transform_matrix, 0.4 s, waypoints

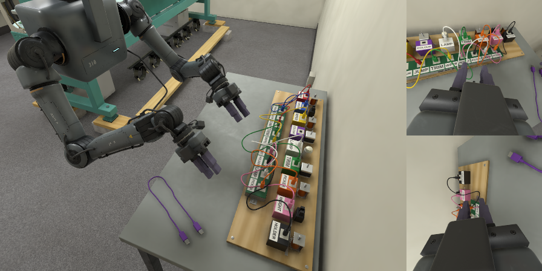R 680 -233 154, 78 -14 -61, -63 -25 -74, 24. L 676 34 175, 79 -29 -54, -34 -94 0, 33. Base. Camera 852 -643 734, -32 64 -69, 90 45 0
right matrix: 0.045 -0.627 0.778 0.680 -0.958 -0.247 -0.144 -0.233 0.283 -0.739 -0.612 0.154; gripper: 0.024
left matrix: 0.511 -0.345 0.788 0.676 -0.185 -0.939 -0.291 0.034 0.840 0.002 -0.543 0.175; gripper: 0.033
base: 0.000 0.000 0.000

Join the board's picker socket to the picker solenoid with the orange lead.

right matrix: -0.404 -0.520 0.752 0.706 -0.820 0.571 -0.046 -0.191 -0.406 -0.635 -0.657 0.157
left matrix: 0.512 -0.344 0.787 0.670 -0.185 -0.939 -0.290 0.081 0.839 0.003 -0.544 0.183
